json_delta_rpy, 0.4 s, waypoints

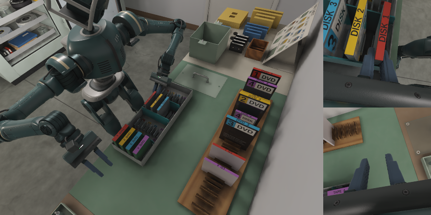R 482 -418 294, 71 0 -71, 0 -100 0, 31. L 317 56 87, 3 -71 -70, -100 -4 0, 12. Base. Camera 795 -466 892, -39 47 -79, 82 57 -7

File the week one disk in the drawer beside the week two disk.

{"right": {"position": {"x": 0.0, "y": -0.1, "z": -0.1}, "rotation": {"roll": 0.0, "pitch": 0.0, "yaw": 0.6}}, "left": {"position": {"x": -0.1, "y": -0.4, "z": -2.1}, "rotation": {"roll": 0.1, "pitch": 0.1, "yaw": 0.1}, "grip": 0.24}}
